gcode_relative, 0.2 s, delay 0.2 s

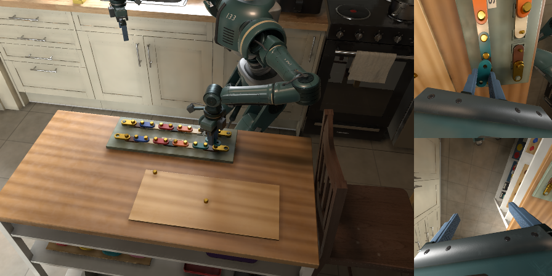R 525 -185 269, 0 0 -100, 0 100 0, 110. L 313 401 86, 0 1 -100, -75 -66 0, 25. Base. Camera 639 1299 1043, -23 -67 -71, -95 32 0

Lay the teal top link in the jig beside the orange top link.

T2 G91 G1 X0.5 Y-37.0 Z-5.9 A-0.4 B0.1 C6.5 S0.0
